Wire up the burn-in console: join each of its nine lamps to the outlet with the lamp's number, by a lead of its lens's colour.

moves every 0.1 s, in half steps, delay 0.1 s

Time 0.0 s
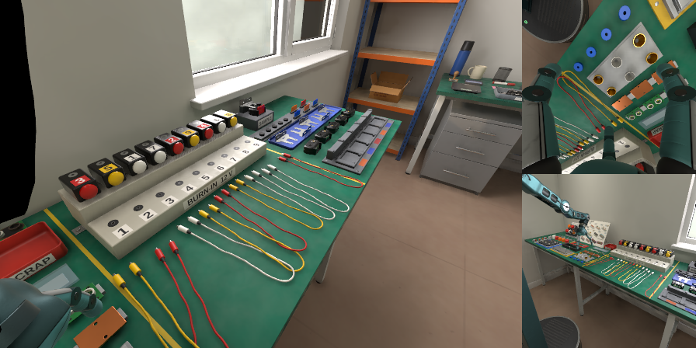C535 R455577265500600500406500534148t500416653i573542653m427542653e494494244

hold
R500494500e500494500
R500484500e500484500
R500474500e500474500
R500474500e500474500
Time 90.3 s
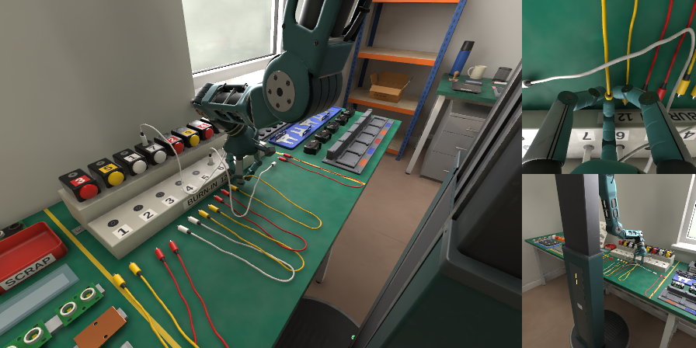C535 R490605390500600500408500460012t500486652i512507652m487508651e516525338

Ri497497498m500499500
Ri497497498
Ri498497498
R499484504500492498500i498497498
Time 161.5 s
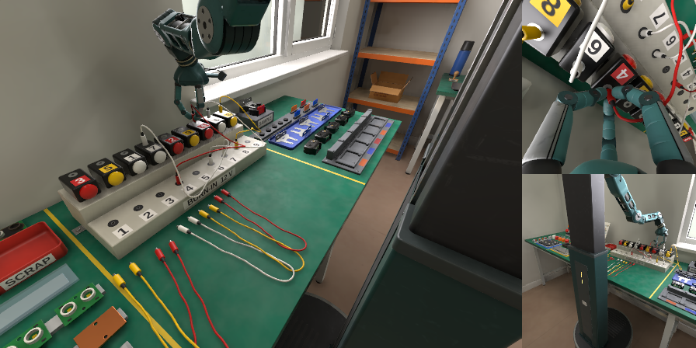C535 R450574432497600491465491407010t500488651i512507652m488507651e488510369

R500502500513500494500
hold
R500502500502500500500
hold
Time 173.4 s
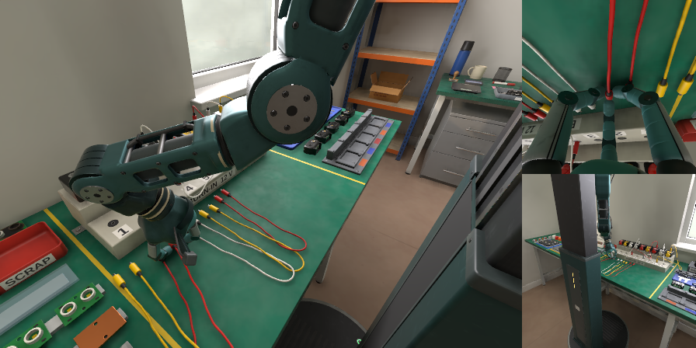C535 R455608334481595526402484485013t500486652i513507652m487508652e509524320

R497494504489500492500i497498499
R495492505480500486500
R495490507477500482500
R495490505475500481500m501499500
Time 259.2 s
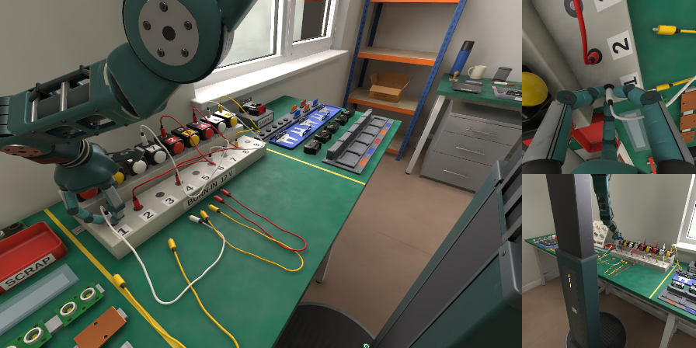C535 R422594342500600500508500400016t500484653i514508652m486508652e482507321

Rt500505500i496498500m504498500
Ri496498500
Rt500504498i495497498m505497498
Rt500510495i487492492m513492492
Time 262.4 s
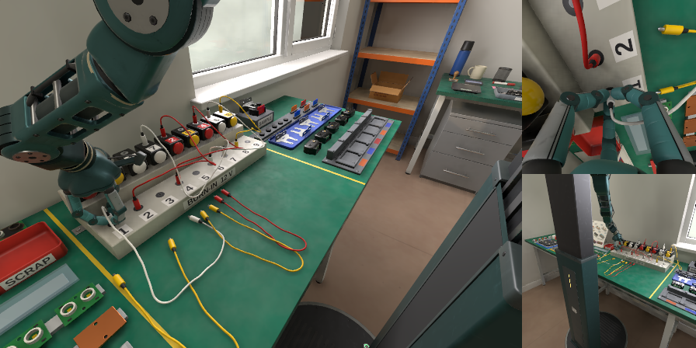C535 R422597342499600500508500400004t500492649i511506649m490506650e476501322

R506510499
R508500499
R508498499
hold
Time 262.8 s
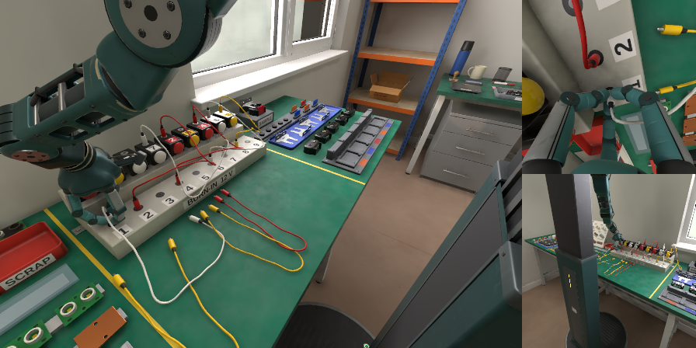C535 R422597342500600499508499400005t500492649i510506650m490506651e481506321

hold
hold
R502500498t500521487i470483476m530483475
R500502500t500514492i479488486m522488485
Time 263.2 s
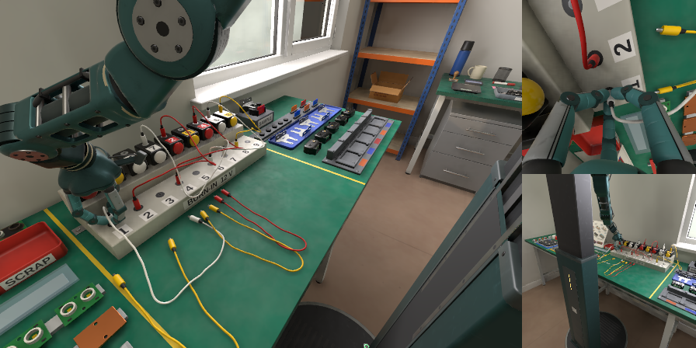C535 R422597342499600499508499400005t500492649i510506650m490506651e481506321

Rt500505497i492495496m508495496
Rt500500499i499500500m500500501
Rt500499500i501500500m499500500
Rt500499499i501501499m499500499
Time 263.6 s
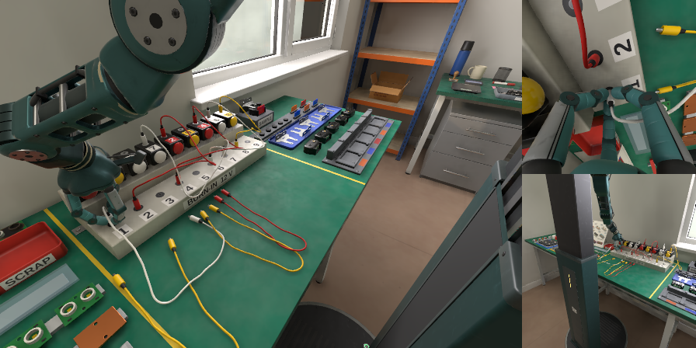C535 R422597342500600500508500400008t500490650i511507651m488507652e480505321

Rt500498499i501501499m499501499
Rt500494500i505503500m495503499
Rt500490502i508504501m493504500
Rt500491503i506503502m494504501
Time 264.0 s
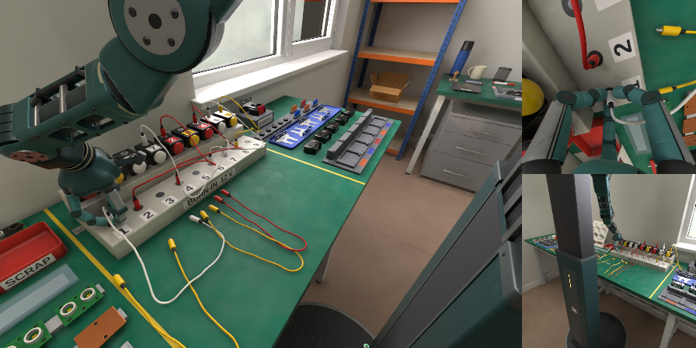C535 R422597342500600499508499400016t500485650i515509651m485509651e480505321

hold
R498494500t500497501m499501501
R498470500
R500444500
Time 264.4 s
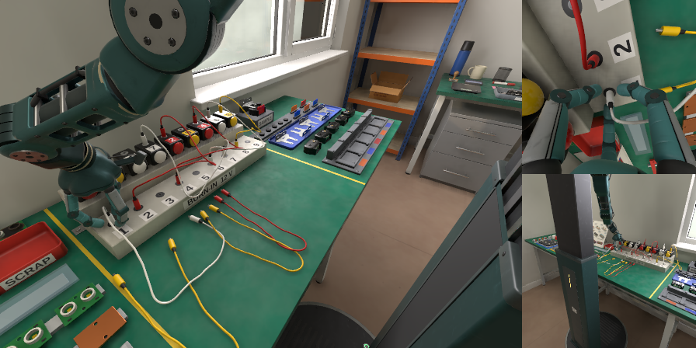C535 R422597342500600500508499400028t500478652i520511652m480512652e480505321

R504432501500502500500t500502500i498499500m502499500
R514436501500510500500t500504500i496498500m504498500
R526450501500520500500t500504500m504498500
R535470500500530500500t500503499i494497498m505497498
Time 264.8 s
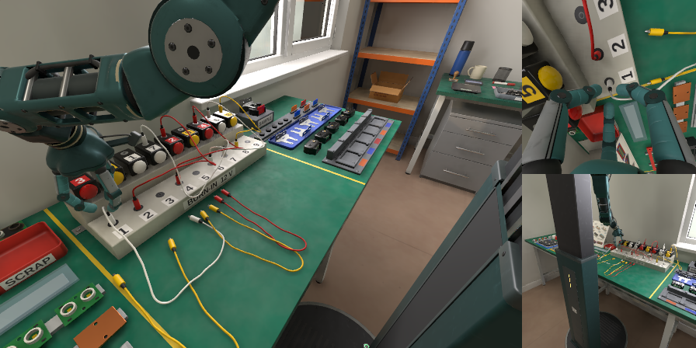C535 R424583342500600500503500400024t500480652i517510653m482510652e490513321

R536488501500536500500t500513494i483490491m517490491
R540500501502538500500t500502499i496498498m504498498
R542502502502540500500t500507497i491495495m509495495
R545504500500540500500t500494504i508505505m492505505
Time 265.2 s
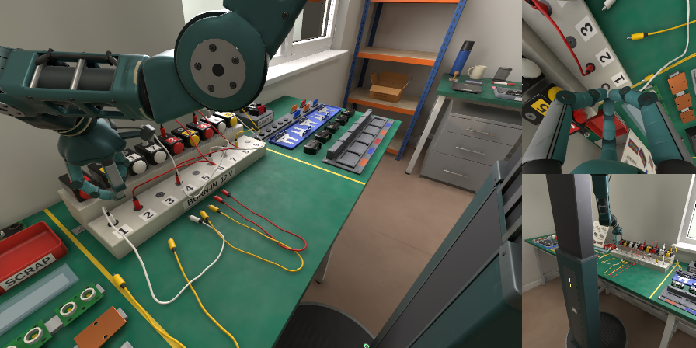C535 R431581342499600501478500402004t500487649i508505648m492505648e494516321

R542502502500540500500
R544504502500538500500t500494503
R542504504502536502500
R541506508499532506500
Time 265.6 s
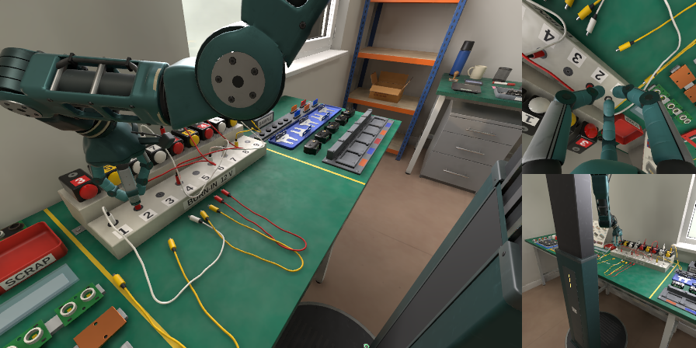C535 R440581342498600501452500412017t500483652i514508653m485509652e499518321

R539506511498528512500
R538510515497526516500
R535514521497528516500
R532516526497530514500
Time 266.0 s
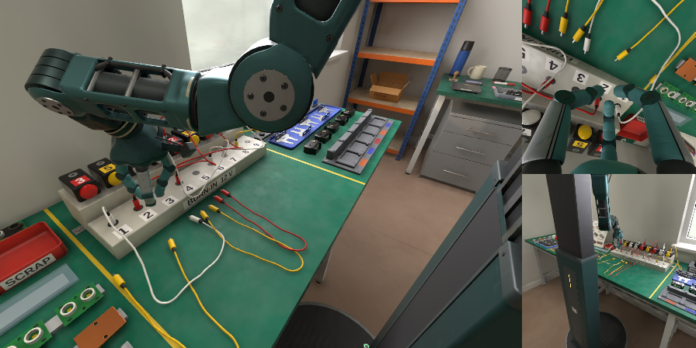C535 R448583345490599501435494424019t500482652i515509653m485509653e509522322

R530516528497534514500
R530516528498536512500
R530516528496536511500
R530516528496536509500
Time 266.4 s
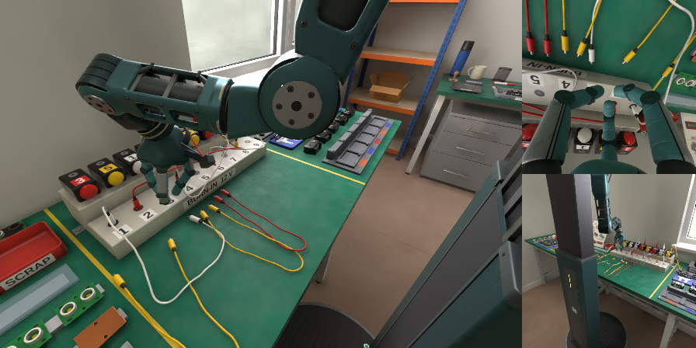C535 R454586351481598503420486442019t500482652i515509653m485509653e516524323

R529518530496538509500
R526518527497540508500
R524518525497538508500
R520522522496532499500
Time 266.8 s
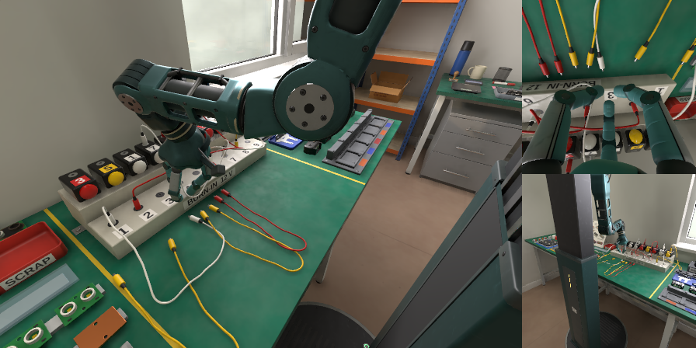C535 R459589356476597506409480463019t500482652i515509653m485509653e519525324

R518528522496524491500
R514528521496518487500
R513528519496516487500
R508518512497510491500
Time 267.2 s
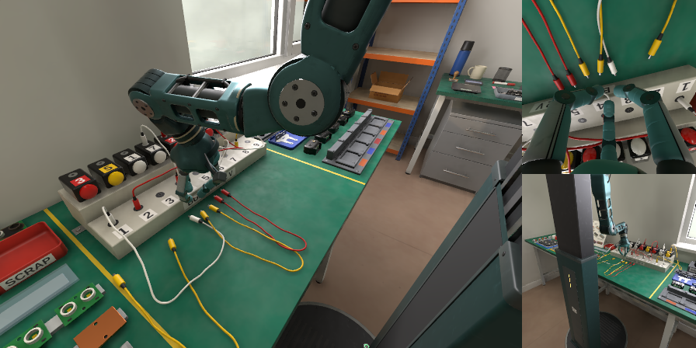C535 R463595361482598507403483483019t500482652i515509653m485509653e515524328

R503506505
hold
hold
R513496486511502506500
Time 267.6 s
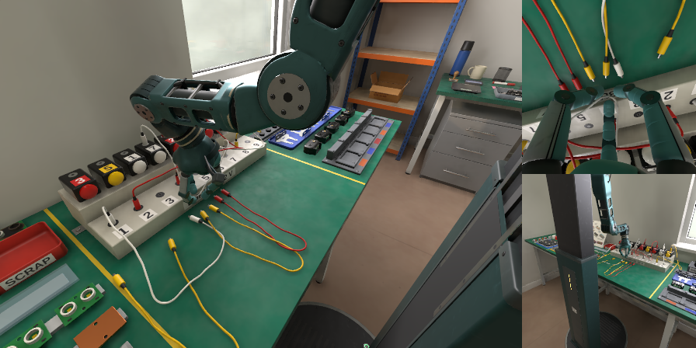C535 R464597362485599507402486486019t500482652i515509653m485509653e514523328

R523494472525504511500
R529506465532506514500
R522522467534506516500
R514538480532506516500
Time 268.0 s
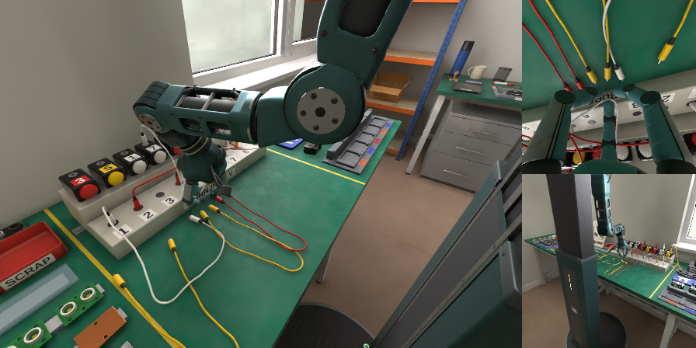C535 R468597357478595524403481486019t500482652i515509653m485509653e527527321

R500544498528506513500
R486534520519504509500
R476518530
R484516523
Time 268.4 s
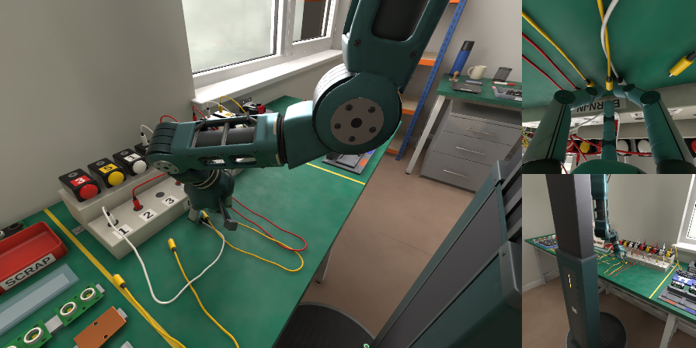C535 R467604358471587540404475486019t500482652i515509653m485509653e527527320

R495520507
R508516491498500498500
R511508484496500497500i502501500
R516506479494500497500i504502501
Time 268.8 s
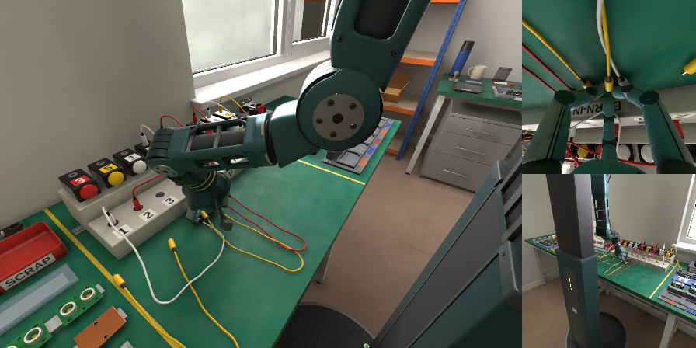C535 R467607359472587540404475486016t500482652i512507651m485509653e525526321

R516504479493500495500i506503502
R511504486488500490500i507504503
R503504494480498486500i508505504
R495502503479500484500
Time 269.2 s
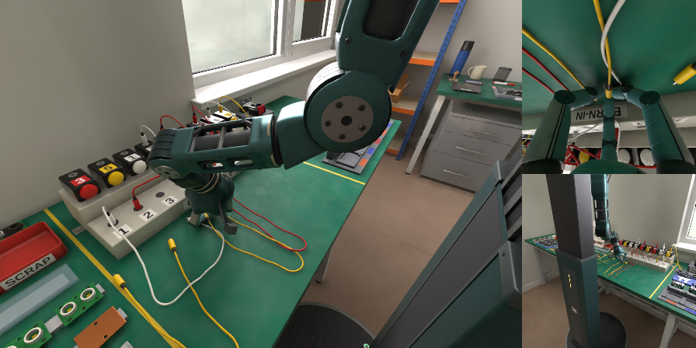C535 R469607356476591534403479487017t500482652i513508651m485509653e525526321

R495504507479500484500i506504503
R492504509486500489500
R493504507t500503500i501501502m503498500
R493504505500500500500t500505500i497498500m501500500
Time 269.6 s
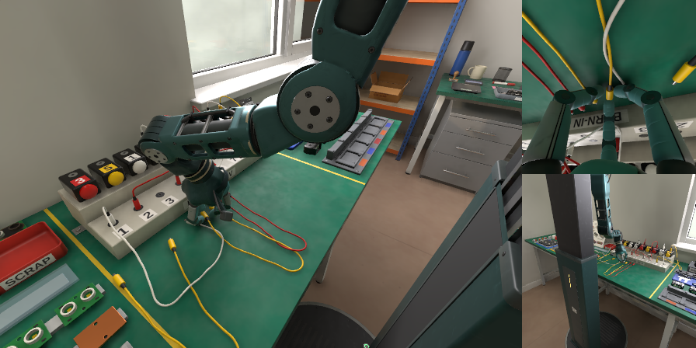C535 R469608357483596523402486489019t500482653i515509652m485509653e519525324

R495504503504500501500t500505500i495497500
R497502504506500503500t500501499i497498498m502499499
R499502504507500505500t500503498i494497497m506496498
R499500504t500504498
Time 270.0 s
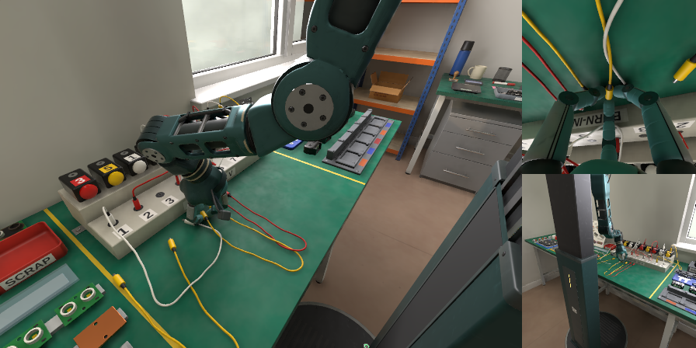C535 R468608358482595525402484489014t500485652i513508653m486508652e519525324

R500498502500500500500
R498494502491500492500
R498492502482500487500
R497490504477500484500
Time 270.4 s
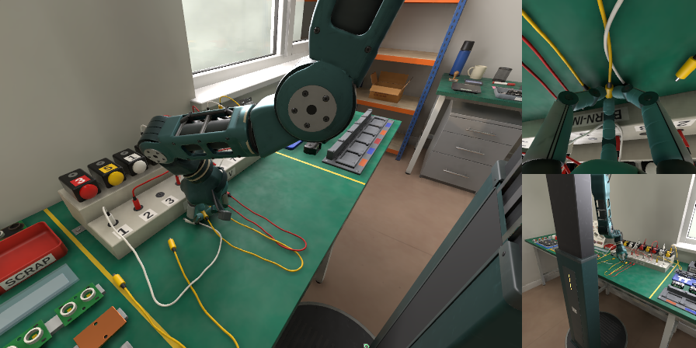C535 R467608358483596524402485489010t500487652i512507652m489506652e518525324

R497492506475500481500
R497492506473500481500
R497492504475500483500
R498492502486500489500t500499502i502501502m499501502
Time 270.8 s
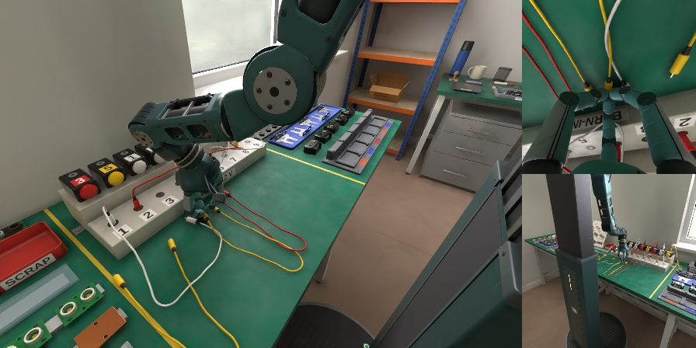C535 R467606359497600504400497491004t500489651i509505650m491505651e506520332

R500496500495500495500t500499501i501501501m500500501
Rt500501499i499499499m502499499
Rt500501500i501500500m501500500
Rt500503499i498499499m503498498
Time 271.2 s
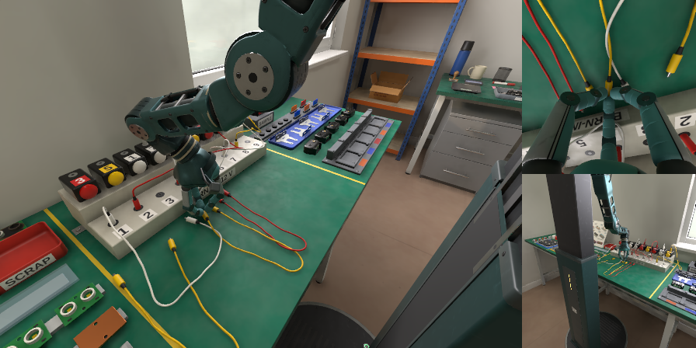C535 R467605358500600500400500491003t500489651i509505651m492505651e504519333

Rm502499499
R498494500t500501499
R500478498504502503500t500497501i502501501m498501501
R503464496506502509500t500493501i505503501m494504501
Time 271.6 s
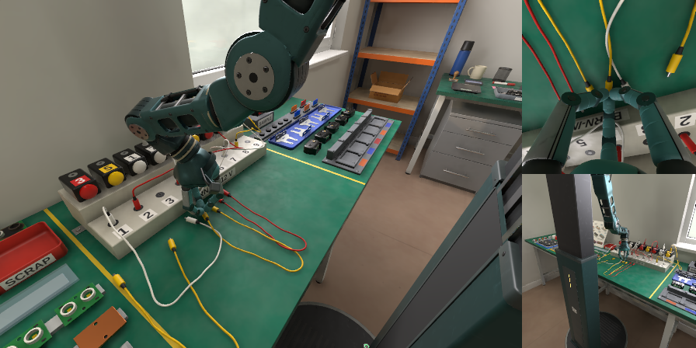C535 R467604359500600500400500491001t500491651i508505651m493504651e505520332

R505458495509498520500t500492501i507504502m492505502
R507462497510494524500
R504478499
R502494500503498507500
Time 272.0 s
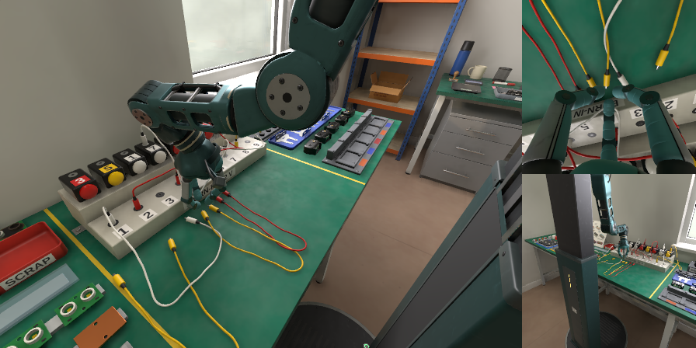C535 R467597358489599505401489490016t500483652i514508652m486508652e516524327

hold
hold
R500512498513506504500t500501500i499499499m502499499
R503522492526510511500t500504498i494497497m506497497
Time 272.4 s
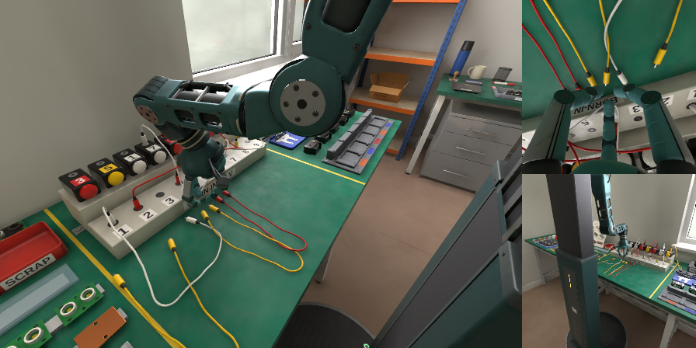C535 R467596358486599507402486489019t500482652i515509652m485509653e519525326

R506528489534510514500t500501500i499500500m501499500
R504526491534510516500t500501499i498499499m502499499
R503528492534510514500t500502500i497498499m503498499
R503528494532510514500t500500501i502501501m498501501
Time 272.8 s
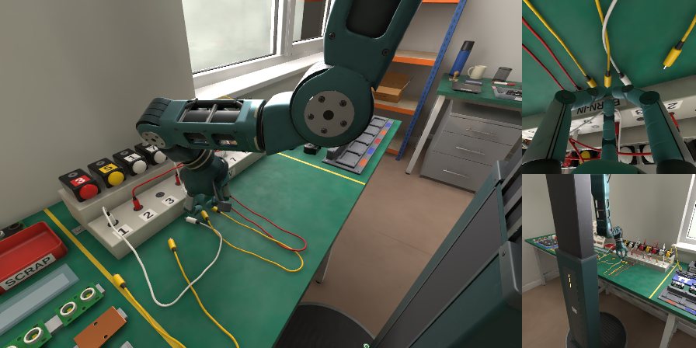C535 R468602357477592531403479492012t500484651i512507651m488507651e525526321

R500526500521506510500t500499501
R500526502
R497518504
R500512502
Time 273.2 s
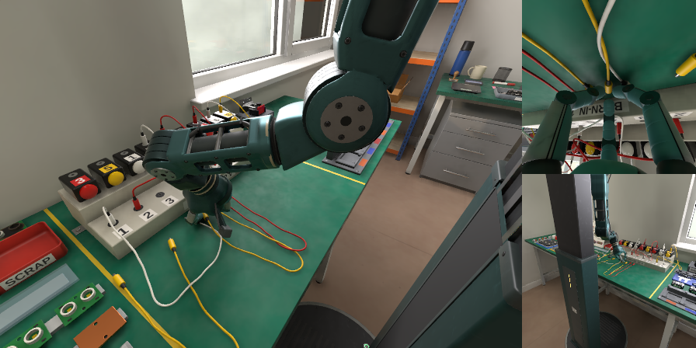C535 R468607357474586543404475493015t500484652i513508652m486508652e525526320

hold
R500504500
Rt500502500i500500501m502499500
Rt500505500i498499501m504498500
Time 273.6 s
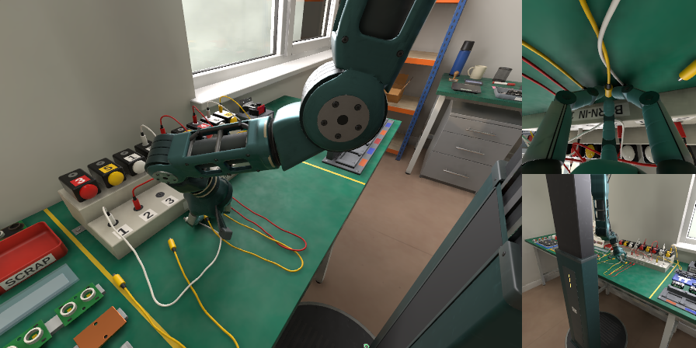C535 R468608357474587543404474493014t500484652i512507651m486508652e525526320

Ri503501501
Rt500501499i499499499m503499498
Rt500502498i496498497m504498497
hold
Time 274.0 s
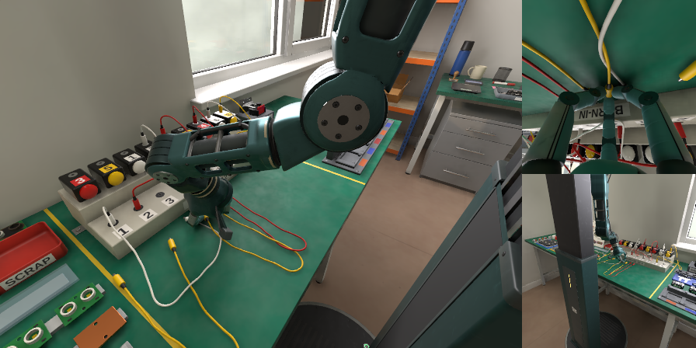C535 R468608357474587543404474493010t500486653i512507651m490506652e525526320

Rt500504499i495497499m503498499
R498496500
R498490500
R496484491500496500500
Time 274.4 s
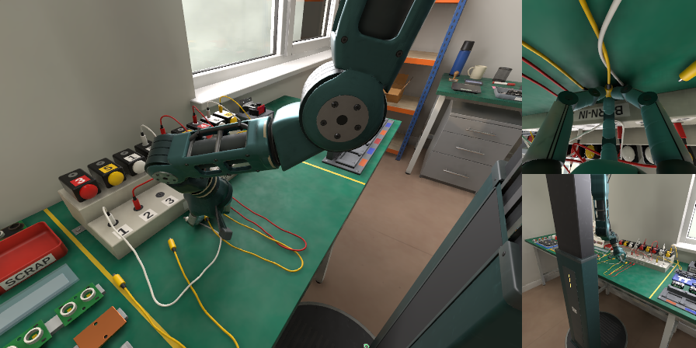C535 R468608357474587543404475493007t500486652i511506652m491505651e525526320

R493480482500488500500t500504498i496498498m502499499
R492484476500478500500t500502499i499499499
R492492476500472500500
R492498476500468500500t500498501i502501501m498501501
